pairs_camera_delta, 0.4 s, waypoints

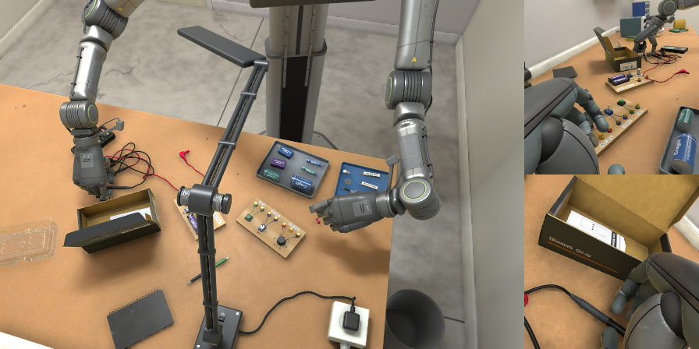R -463 43 1119, 1 50 87, 8 86 -49, 9, tips 21 37 128, 21 75 130, 8 52 89, -12 48 78, -25 46 71. L 171 81 975, -31 10 94, 92 -20 33, 27, tips 19 -24 128, 19 -87 130, 8 -52 88, -12 -48 78, -26 -47 71. Camera 960, -1 -54 -84

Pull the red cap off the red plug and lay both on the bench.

R: position x=+0 y=+3 z=+5 rotation rx=-0.1 ry=+0.0 rz=+0.0 grip=-1 thumb thumb_x=+0 thumb_y=+0 thumb_z=+0 index index_x=+0 index_y=+0 index_z=+0 middle middle_x=+0 middle_y=+0 middle_z=+0 ring ring_x=+0 ring_y=+0 ring_z=+0 little little_x=+0 little_y=+0 little_z=+0 | L: position x=+0 y=+0 z=+0 grip=+1 thumb thumb_x=+0 thumb_y=+0 thumb_z=+0 index index_x=+1 index_y=+0 index_z=+0 middle middle_x=+0 middle_y=+0 middle_z=+0 ring ring_x=+0 ring_y=+1 ring_z=-1 little little_x=+0 little_y=+0 little_z=-1
